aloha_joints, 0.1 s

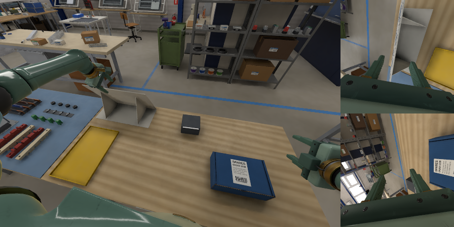R joints 52 84 -77 139 27 -60 5, 423 -315 1180, 82 7 -57, -56 -6 -82, 60. L joints 77 63 -80 66 101 -67 112, 578 522 1166, 48 1 -88, -88 1 -48, 62. Torso joints 529. Base. Head 17 46. Camera 96 23 1568, 67 20 -72, 28 -96 0
[1.351, 1.098, -1.400, 1.158, 1.764, -1.165, 1.952, 0.56, 0.914, 1.463, -1.349, 2.419, 0.471, -1.042, 0.086, 0.55, 0.529, 0.000, 0.000, 0.000, 0.289, 0.802]

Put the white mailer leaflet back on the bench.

[1.331, 1.060, -1.393, 1.070, 1.758, -1.123, 1.946, 0.56, 0.912, 1.467, -1.350, 2.423, 0.467, -1.041, 0.089, 0.55, 0.529, 0.000, 0.000, 0.000, 0.289, 0.802]
